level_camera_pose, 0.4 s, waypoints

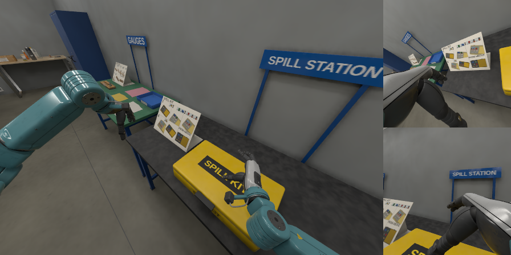R 164 416 312, -31 59 74, 60 -48 64, 96, tips 15 -12 123, 21 105 124, 4 106 125. L -256 309 412, 0 100 0, 8 0 -100, 96, tips 15 12 123, 21 -106 124, 4 -106 126. Base. Camera 702, 0 60 80, 100 0 0
R541604328469559574560452564096t500500500i500500500m500500500 L436577353500600500508500400096t500500500i500500500m500500500 B500500500

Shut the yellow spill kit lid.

done
